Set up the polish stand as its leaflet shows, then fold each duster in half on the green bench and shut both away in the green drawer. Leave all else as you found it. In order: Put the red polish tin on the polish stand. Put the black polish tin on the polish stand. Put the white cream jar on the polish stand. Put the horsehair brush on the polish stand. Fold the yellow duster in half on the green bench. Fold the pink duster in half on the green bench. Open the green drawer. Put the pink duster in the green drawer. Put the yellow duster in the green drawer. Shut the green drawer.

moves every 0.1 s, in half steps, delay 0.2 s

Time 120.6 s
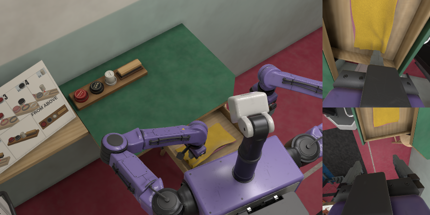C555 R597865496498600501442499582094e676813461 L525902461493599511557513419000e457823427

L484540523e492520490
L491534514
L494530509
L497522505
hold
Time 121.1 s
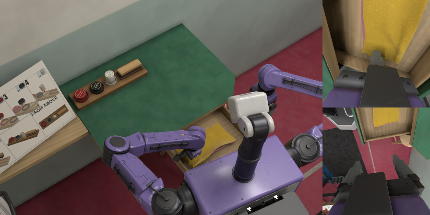C555 R597865496498600501442499582094e676813461 L520910467486597520555524420000e457827427

hold
L501504502
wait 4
L498502508
L495502513
L492502519
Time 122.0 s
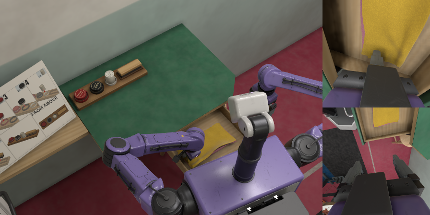C555 R597865496498600501442499582094e676813461 L520912468486597520555524420000e458828427

L491502521
L491502522
L491500521
L495482513e488492491
L501460502e484480490
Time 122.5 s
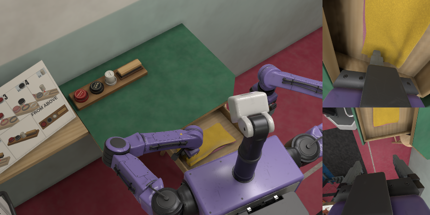C555 R597865496498600501442499582094e676813461 L518912471486597520555524420000e457827427

L514432485e483462492
L526416467e481452492
L529418462
L527432463
L518458475
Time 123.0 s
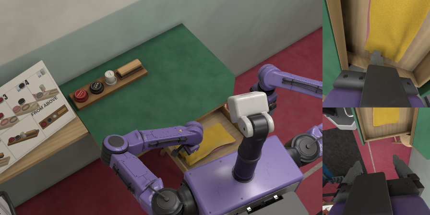C555 R597865496498600500442499582094e676813461 L520902469486597520555524420000e456821427

hold
hold
hold
hold
L510484490496500499500
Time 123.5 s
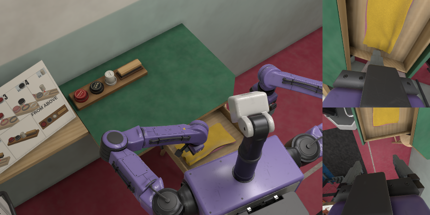C555 R597865496498600500442499582094e676813461 L522895465486597520555524420000e456817427

L519466480493500496500
L537442463486500491500e492470492
L554430451482500488500e500464498
L581432443480500487500e518466512
L606444442482500488500e543468528
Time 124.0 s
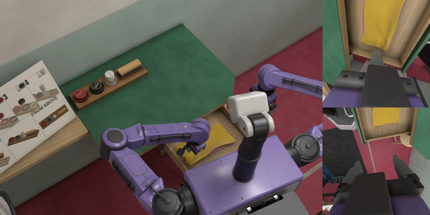C555 R597865496498600500442499582094e676813461 L526888461490598515556518419000e457813428

L625468447484500490500e568480544
L636486453487500493500e587492551
L641498457487500493500e599500552
L643508459489500493500e604510547
L639522458490500491500e600520539
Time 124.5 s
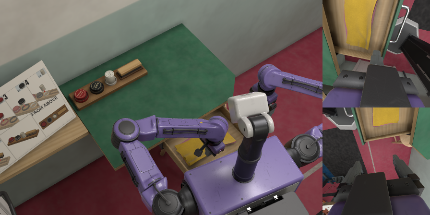C555 R597865496499600501442499582094e676814461 L548881451496600505557507418000e471809436

L629542458492500492500e593538532
L602572458e577552524
L570602463e561568512
L541622473499500498500e538574505
L519626482e521576499
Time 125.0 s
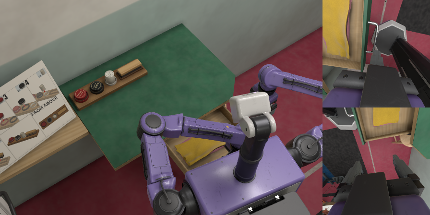C555 R598865496498600501442498582094e676813461 L571889442499600500557501418000e490815443

L504610491e515568495
L497586497
L498556500
hold
hold
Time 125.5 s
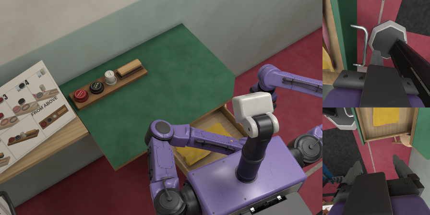C555 R597865496499600501442499582094e675812463 L573908440500600500557500418000e494827442

hold
hold
hold
hold
hold
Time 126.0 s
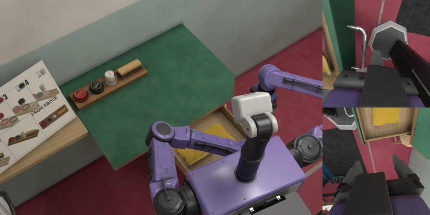C555 R598865496498600501442498582094e675813462 L574910440500600500557500418000e494828442

L495502505
L493504504
hold
hold
hold
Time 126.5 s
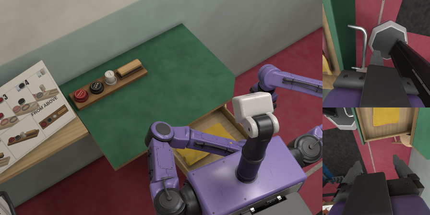C555 R597865496498600501442499582094e675812463 L573910440500600500557500418000e493828442

hold
hold
hold
L485502521
L472502543501500502500
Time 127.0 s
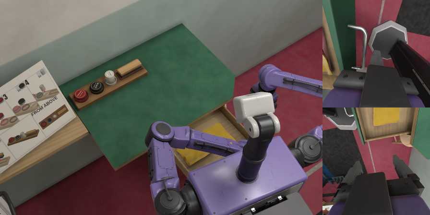C555 R598865496498600501442499582094e675812463 L573910440500600500557500418000e493828442

L452502573505500503500e466490496
L437502594507500504500e456490494
L425502610509500504500e451494491
L419502621509500506500e451496489
L416502622509500506500e459492491
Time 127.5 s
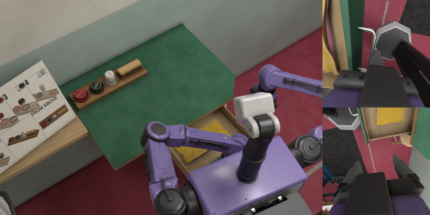C555 R598865496498600501442498582094e675813463 L565910452498600503557503418000e487827441

L416502622509500506500e461496489
L420502617509500506500e467496490
L426502608509500506500e475498492
L438502592e481498494
L448502576e485498494
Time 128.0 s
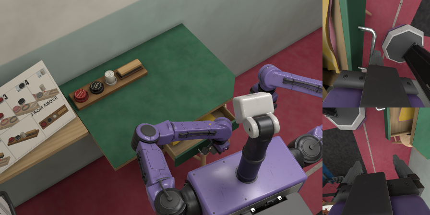C555 R598865496498600501442499582094e675812463 L550910474495600508556509418000e480827439

L459502562e489500495
L466502552
L474502541
L480502532
L484502525
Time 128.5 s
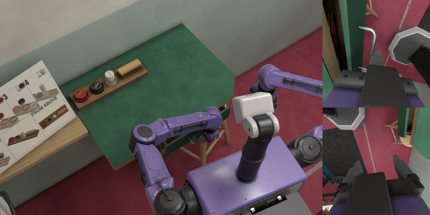C555 R598865496498600501442499582094e675813463 L541910486494599509556511418000e478828439

L490502518
L491502514
L493502513
L493502511
L495502511
